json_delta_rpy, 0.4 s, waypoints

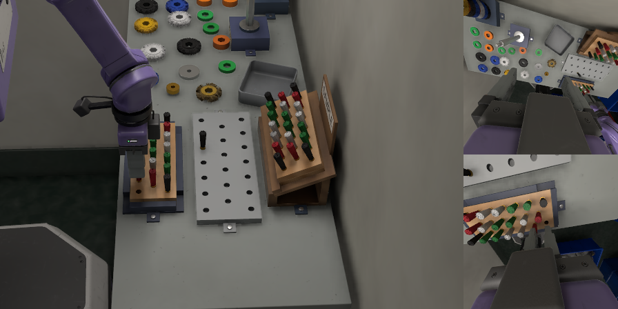R 354 -214 80, 0 -1 -100, -5 -100 1, 17. L 601 160 339, 0 0 -100, 0 -100 0, 94. Base. Camera 377 -1230 1082, 11 71 -69, 99 -12 3

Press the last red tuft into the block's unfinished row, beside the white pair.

{"right": {"position": {"x": 2.0, "y": -0.9, "z": -1.2}, "rotation": {"roll": 0.3, "pitch": -0.2, "yaw": 0.0}, "grip": 0.19}, "left": {"position": {"x": 2.4, "y": -1.0, "z": -1.5}, "rotation": {"roll": 0.1, "pitch": 0.1, "yaw": 0.0}}, "base": {"forward": 0.1, "left": 0.0, "turn_left": 0.0}}
